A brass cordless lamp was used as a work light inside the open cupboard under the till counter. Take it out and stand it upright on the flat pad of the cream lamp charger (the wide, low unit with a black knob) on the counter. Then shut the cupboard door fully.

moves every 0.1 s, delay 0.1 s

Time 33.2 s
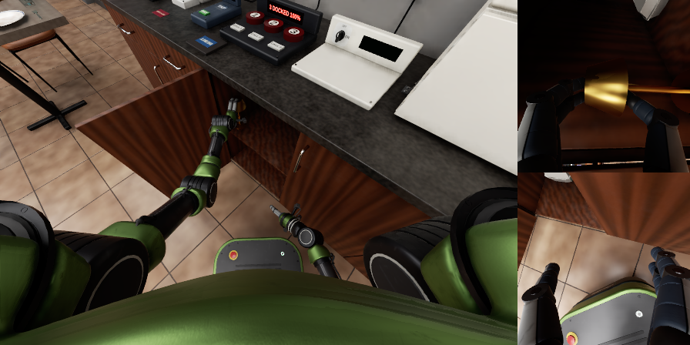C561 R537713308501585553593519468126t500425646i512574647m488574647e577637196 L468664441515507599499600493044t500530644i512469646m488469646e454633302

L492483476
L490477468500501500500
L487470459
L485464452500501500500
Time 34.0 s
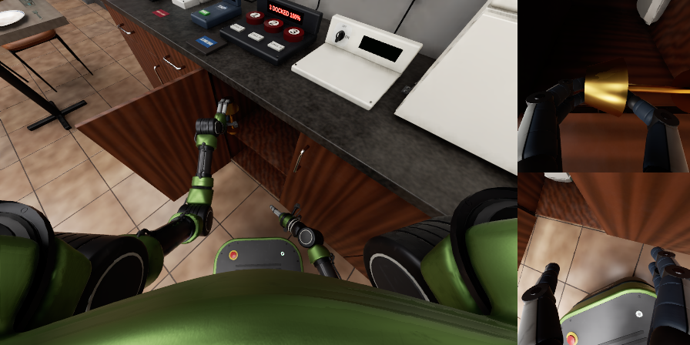C561 R537713308501585553593519468126t500425646i512574647m488574647e577637197 L461646416516509598499600491044t500530644i512469646m488469646e451646281

L481453452
L481451454
L481449456
L481447460500500500500
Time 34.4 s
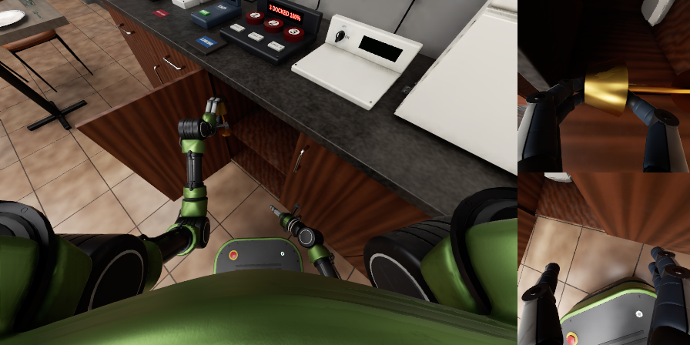C561 R537713308501585553593519468126t500425646i512574647m488574647e577637197 L455631400516509598499600491044t500530644i512469646m488469646e449650272

L483449465
L484452470
L487459477501500500500
L489467484
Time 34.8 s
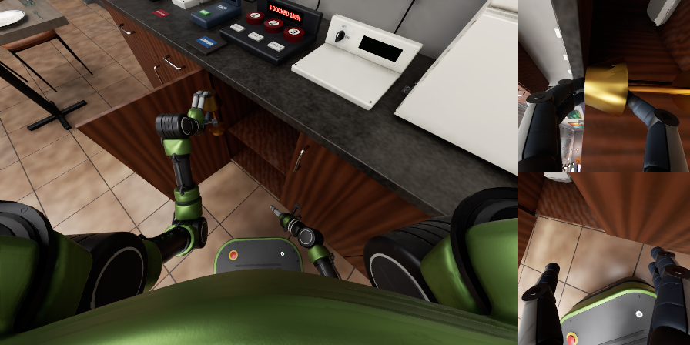C561 R537713309501585553593519468126t500425646i512574647m488574647e577637197 L450615388516510598498600491044t500530644i512469646m488469646e448650271

L494478491
L497488495
hold
hold
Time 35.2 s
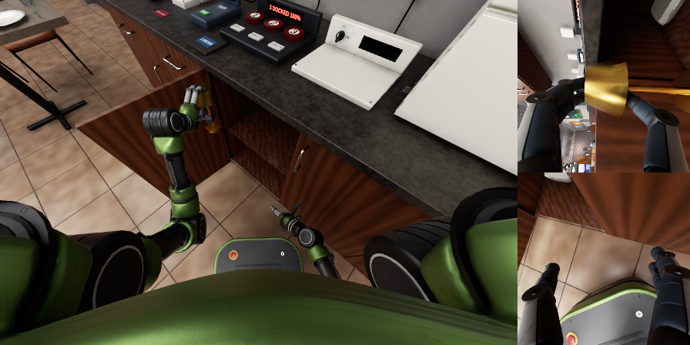C561 R537713309501585553593519468126t500425646i512574647m488574647e577637197 L448608385516509598498600491044t500530644i512469646m488469646e446649274

hold
Lt500470489
R500496499e501497500 L500496499e500497500
R500490499e501491500 L500490499e500491500
R500483500e500483500 L500482499e500483500
R500476500e500477500 L500474499e500476501
